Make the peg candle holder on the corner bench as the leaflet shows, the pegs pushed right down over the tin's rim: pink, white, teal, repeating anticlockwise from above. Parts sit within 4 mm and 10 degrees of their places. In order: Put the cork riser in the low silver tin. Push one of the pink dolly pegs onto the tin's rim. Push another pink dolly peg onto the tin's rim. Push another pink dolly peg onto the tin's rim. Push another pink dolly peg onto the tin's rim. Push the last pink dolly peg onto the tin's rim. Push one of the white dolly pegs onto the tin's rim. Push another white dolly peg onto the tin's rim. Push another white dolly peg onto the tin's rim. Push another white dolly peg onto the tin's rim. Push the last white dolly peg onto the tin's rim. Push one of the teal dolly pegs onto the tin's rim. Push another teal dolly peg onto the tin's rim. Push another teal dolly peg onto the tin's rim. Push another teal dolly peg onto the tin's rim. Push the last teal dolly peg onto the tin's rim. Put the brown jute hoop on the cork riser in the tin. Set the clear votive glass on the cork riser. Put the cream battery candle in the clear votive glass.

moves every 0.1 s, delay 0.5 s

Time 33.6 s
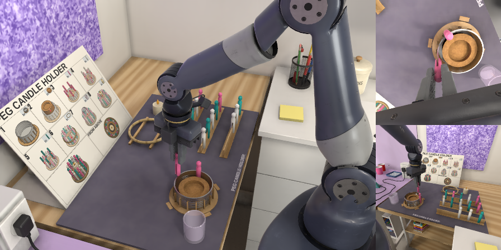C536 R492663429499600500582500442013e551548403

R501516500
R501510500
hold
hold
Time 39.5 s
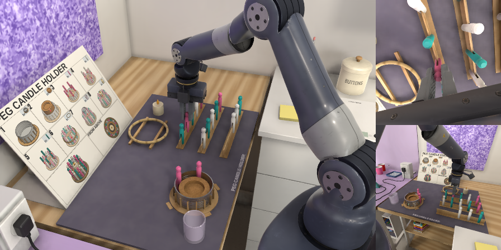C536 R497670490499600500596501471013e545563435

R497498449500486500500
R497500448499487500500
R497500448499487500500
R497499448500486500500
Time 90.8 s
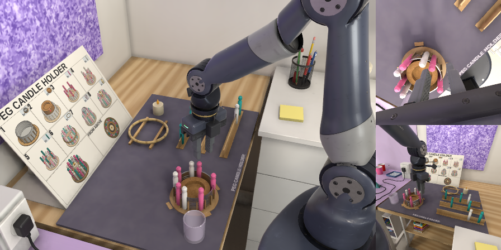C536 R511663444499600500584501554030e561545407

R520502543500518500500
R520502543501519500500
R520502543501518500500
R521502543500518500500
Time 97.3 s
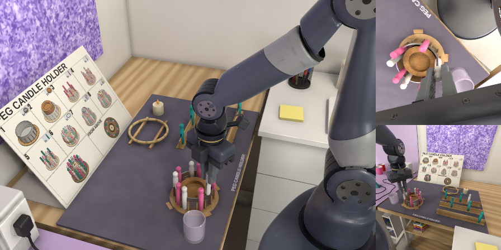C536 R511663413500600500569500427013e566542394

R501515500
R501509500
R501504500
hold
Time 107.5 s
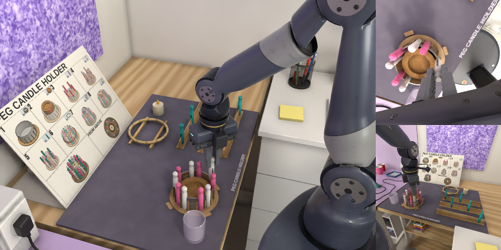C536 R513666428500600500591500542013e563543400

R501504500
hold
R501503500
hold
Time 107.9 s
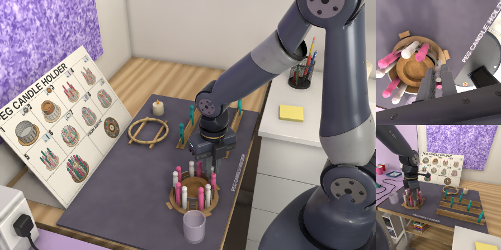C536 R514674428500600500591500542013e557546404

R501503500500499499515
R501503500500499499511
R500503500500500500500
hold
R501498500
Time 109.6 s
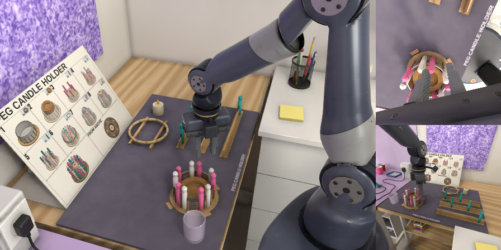C536 R507663442500600500598500520030e558546407

R485503538500516501500
R487503535501515501500
R491502527501511500500
R494501517501507500500
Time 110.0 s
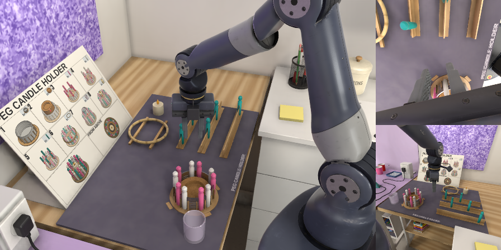C536 R499665463501600500600499491030e550552418

R497500507
hold
R501499500
hold
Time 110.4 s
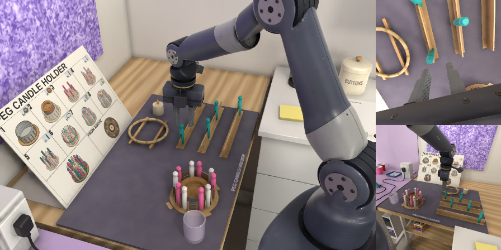C536 R494666475500600500596500473030e545559427

hold
hold
R501499499
hold
R501499499
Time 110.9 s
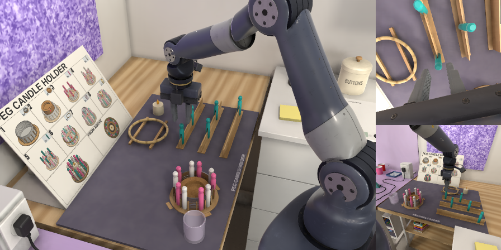C536 R493666477500600500596500471030e544560428

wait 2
R501507500
R501516500
R501520500499501501500
R501519500
R501513500500500500500
R501506500
hold
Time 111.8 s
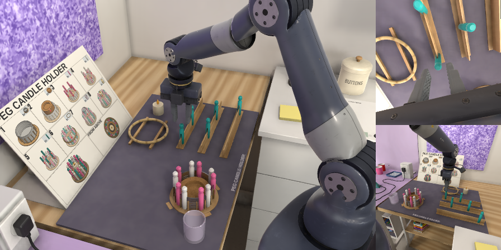C536 R493668477500600500596500471030e543561429

hold
R501499500500500500480
hold
hold
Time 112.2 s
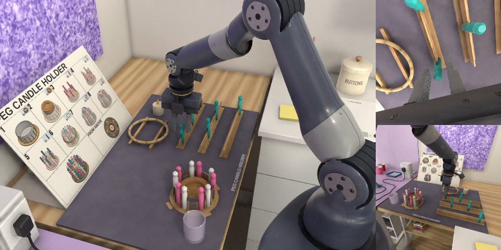C536 R493675477500600500595500470030e541563431

hold
hold
hold
R501498499500500500497
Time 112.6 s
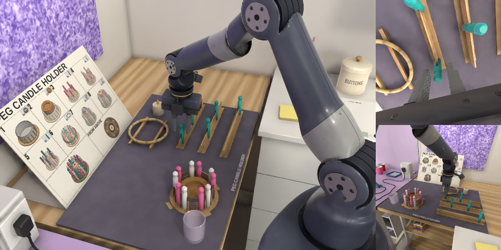C536 R493676477500600500595500470022e541563431

R501491499500500500497
R501481499500500500506
R501468500500503500500
R501458499500506500500
R502454493500510500500
R502457484500515500500
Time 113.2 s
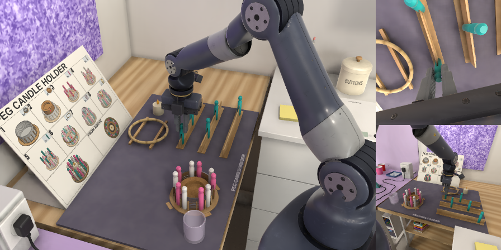C536 R493675477500600500595500470013e542563431

R502473468500516500500
R503490453500516500500
R504499446500516500500
R504500445499516500500
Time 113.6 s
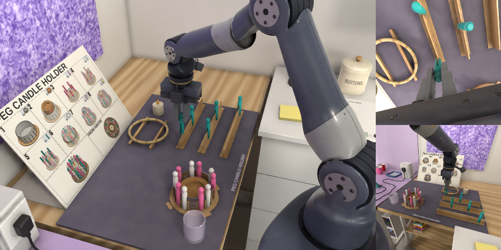C536 R493660477500600500593500464013e547556425

R503500446499517500500
R503502448499517500500
R503511458499517500500
R502521471499517500500
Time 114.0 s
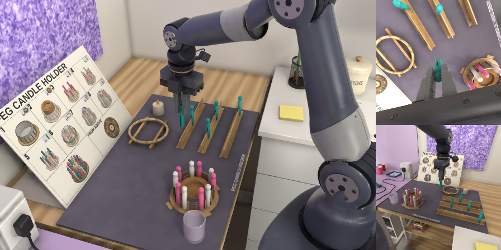C536 R494651461500600501582500443013e553549413

R501524485499513500500
R501519495500508501500
R501511500500504501500
hold
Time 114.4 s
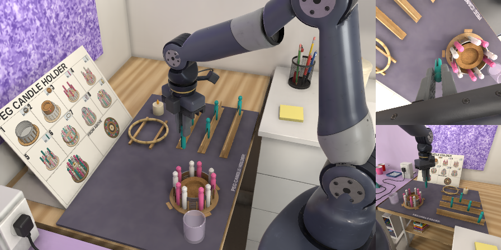C536 R496652439500600500565500424013e558545403

hold
hold
R501502500
R501505499501499500500
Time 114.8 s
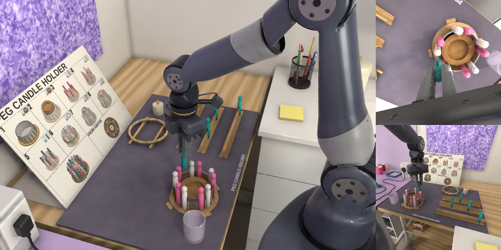C536 R496661433500600500551500414013e554546404

R502507499
R501509500
R501512500
R501516500
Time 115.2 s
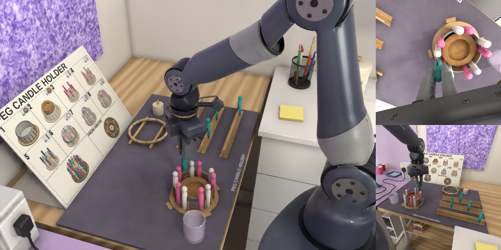C536 R496661433499600500551500414013e554547404

R501519500
R501521500
R501516500
R500510500
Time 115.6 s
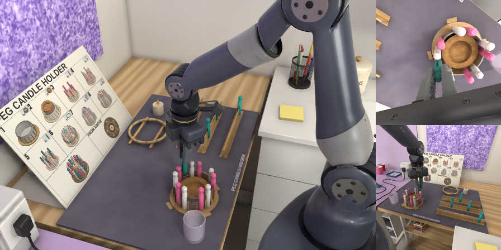C536 R496667433500600501551501414013e552548405

hold
hold
R501502500500500500514
R501502500500500500511
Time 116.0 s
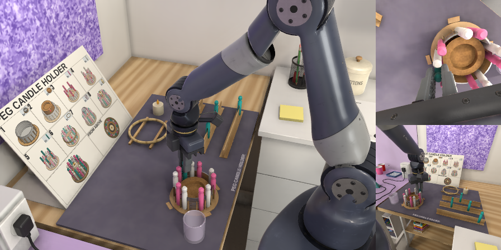C536 R496674433500600500552501414013e547550408

hold
hold
R500498500
R500492500
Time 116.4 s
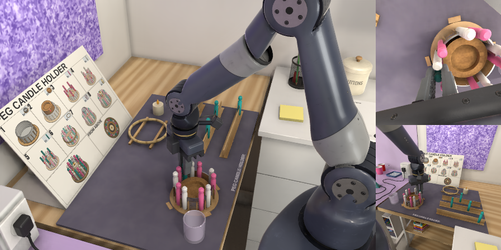C536 R496675433500600501551501414016e546551408

R501484501500499500500
R503475504500496500500
R505470509500493500506
R509478523500489500500
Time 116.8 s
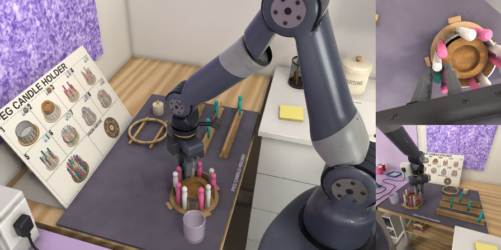C536 R496675433500600500552501414024e546551408

R513490537500485500500
R517498545500484500500
R517500547500484500500
R517501545500483499500
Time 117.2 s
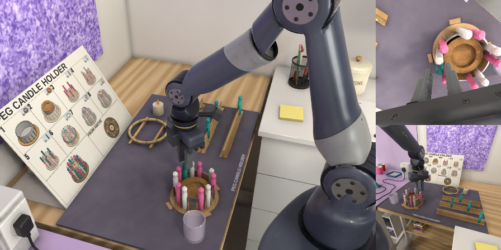C536 R497666434500600501556501417027e552548406

R516502544501483499500
R516503543501483500500
R516503542501483500500
R515503540501484500500
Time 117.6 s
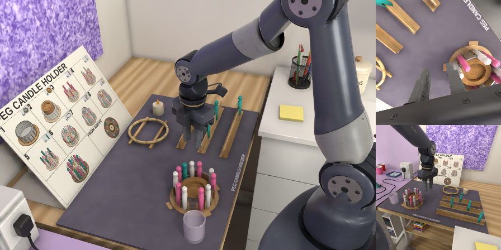C536 R503663453499600500574501432030e554549412

R514503537500485500500
R510503528500488500500
R507502518501493500500
R503500508501497500500
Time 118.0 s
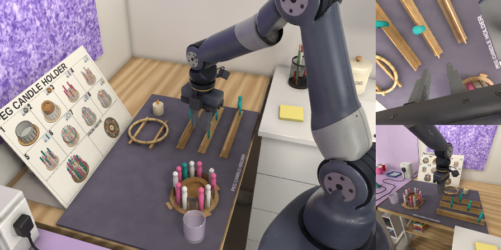C536 R509665472500600500589500453030e554552422

hold
hold
hold
R501507499
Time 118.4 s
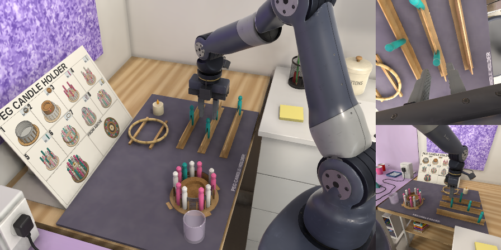C536 R513666484500600500595501470030e555555429

R501516499
R501521500
R501520500
R501513500
R501505500
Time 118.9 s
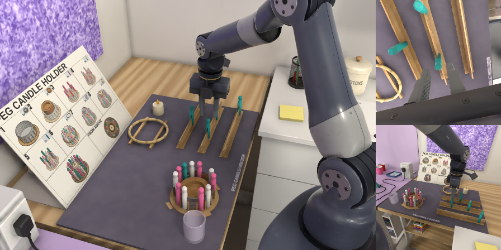C536 R514666485500600501595501470030e554556430

hold
R500500499
R500500499500500500480
hold
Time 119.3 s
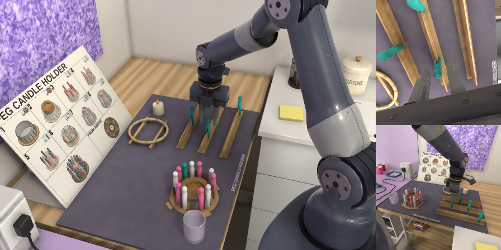C536 R514675485500600500595500470030e552559433

hold
R501499500
hold
hold
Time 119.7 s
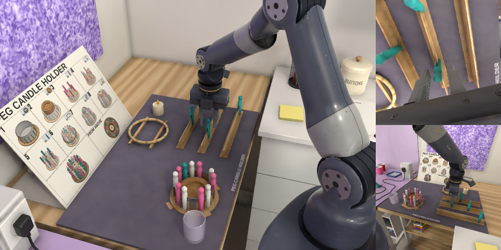C536 R514676485500600500595500470030e552559434

R501498500500500500497
R501491499500500500497
R501481499500500500506
R501468499500498500500
R500457498500497499500
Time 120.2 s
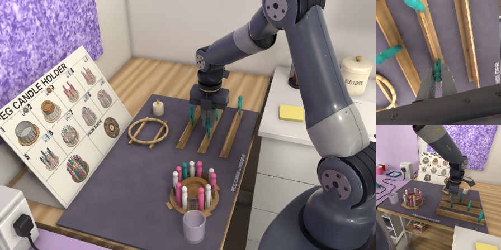C536 R514676485500600500595500470013e552559434

R498454492500494499500
R495457483500492500500
R490473469500491500500
R484491455499491500500
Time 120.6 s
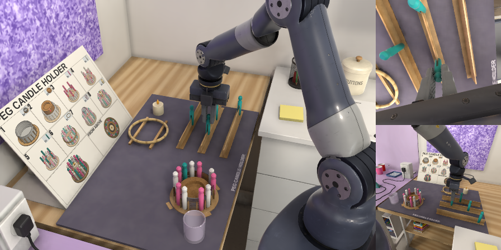C536 R514668485500600500596501471013e554556430

R482500449499491500500
R482500449499492500500
R482500449500492500500
R481500449500492501500
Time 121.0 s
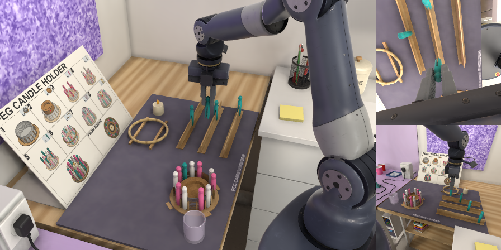C536 R511651477500600501598500482013e559549420

R481500448499491501500
R482499449499491500500
R482500449499491500500
R482502451499491500500
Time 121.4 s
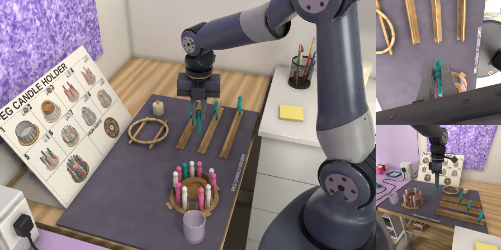C536 R503651455501600501600499494013e559546409

R486511460499491500500
R490521471499491501500
R494523485500493501500
R498519496500496500500
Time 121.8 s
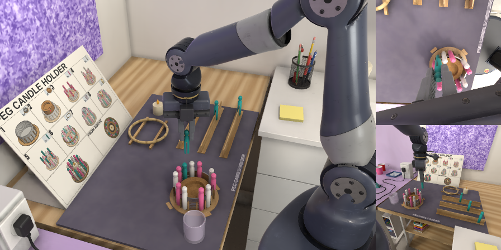C536 R495651432500600501600500508013e559544401

R500511500
hold
hold
hold
